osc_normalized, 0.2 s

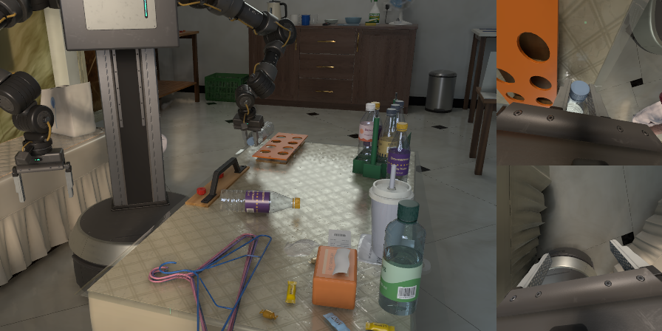R 474 -231 100, 0 0 -100, 0 -100 0, 110. L -16 453 46, -28 18 -94, -57 -82 1, 30. Base. Camera 1704 27 584, -92 22 -34, 24 97 -1

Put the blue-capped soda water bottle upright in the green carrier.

[0.000, 0.000, 0.000, 0.000, 0.000, 0.000, -1.00, 0.072, 0.014, 0.094, -0.066, -0.025, 0.169, 0.50, 0.000, 0.000, 0.000]
